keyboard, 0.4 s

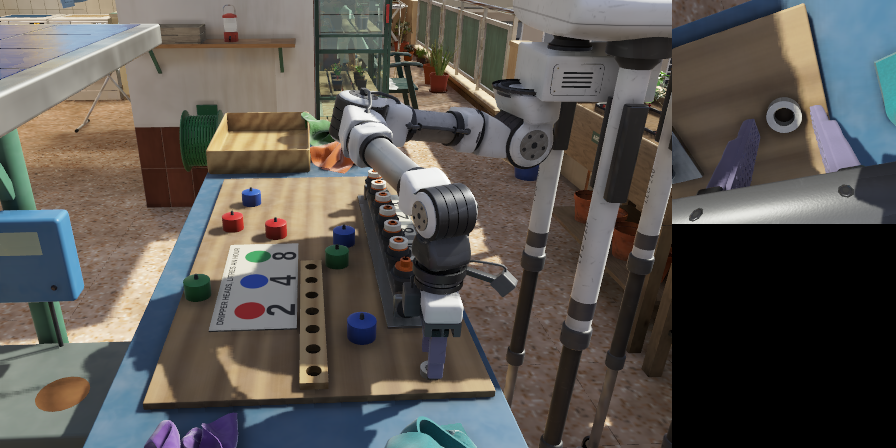R 136 506 644, 1 100 0, -1 0 -100, 46. Base. Camera 548, 0 42 91, 100 0 0

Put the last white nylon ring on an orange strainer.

> f12
